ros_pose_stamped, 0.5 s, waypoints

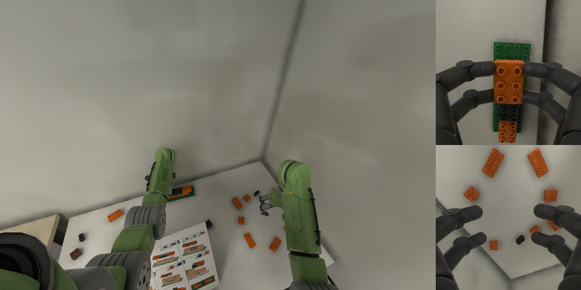R 461 -178 940, 0 0 -100, 0 100 0, 55, tips 18 -35 135, 18 35 135, -18 35 135, -18 -35 135. L 566 352 813, -10 19 -98, 91 42 -1, 26, tips 19 21 130, 18 -20 130, -18 -21 130, -18 21 130. Base. Camera 117 11 1614, 72 9 -69, 13 -99 0
right_pose: {position: {x: 0.4611, y: -0.1784, z: 0.9403}, orientation: {x: 0.000, y: 1.000, z: 0.000, w: 0.000}}
right_gripper: {position: 0.0546}
right_thumb: {thumb_x: 0.0184, thumb_y: -0.0352, thumb_z: 0.1351}
right_index: {index_x: 0.0184, index_y: 0.0354, index_z: 0.1353}
right_middle: {middle_x: -0.0184, middle_y: 0.0354, middle_z: 0.1353}
right_ring: {ring_x: -0.0184, ring_y: -0.0354, ring_z: 0.1353}
left_pose: {position: {x: 0.5660, y: 0.3522, z: 0.8126}, orientation: {x: -0.534, y: -0.838, z: -0.053, w: 0.092}}
left_gripper: {position: 0.0259}
left_thumb: {thumb_x: 0.0186, thumb_y: 0.0214, thumb_z: 0.1300}
left_index: {index_x: 0.0184, index_y: -0.0204, index_z: 0.1297}
left_middle: {middle_x: -0.0184, middle_y: -0.0207, middle_z: 0.1297}
left_ring: {ring_x: -0.0184, ring_y: 0.0211, ring_z: 0.1297}
base: {forward: 0.0000, left: 0.0000, turn_left: 0.000}

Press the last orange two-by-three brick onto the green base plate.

right_pose: {position: {x: 0.4608, y: -0.1785, z: 0.9404}, orientation: {x: 0.000, y: 1.000, z: 0.000, w: 0.000}}
right_gripper: {position: 0.0550}
right_thumb: {thumb_x: 0.0184, thumb_y: -0.0352, thumb_z: 0.1350}
right_index: {index_x: 0.0184, index_y: 0.0362, index_z: 0.1355}
right_middle: {middle_x: -0.0184, middle_y: 0.0362, middle_z: 0.1355}
right_ring: {ring_x: -0.0184, ring_y: -0.0362, ring_z: 0.1355}
left_pose: {position: {x: 0.5681, y: 0.3562, z: 0.7963}, orientation: {x: -0.544, y: -0.831, z: -0.061, w: 0.096}}
left_gripper: {position: 0.0109}
left_thumb: {thumb_x: 0.0185, thumb_y: 0.0087, thumb_z: 0.1229}
left_index: {index_x: 0.0184, index_y: -0.0001, index_z: 0.1190}
left_middle: {middle_x: -0.0184, middle_y: -0.0008, middle_z: 0.1188}
left_ring: {ring_x: -0.0184, ring_y: -0.0003, ring_z: 0.1186}
base: {forward: -0.0001, left: 0.0000, turn_left: 0.000}
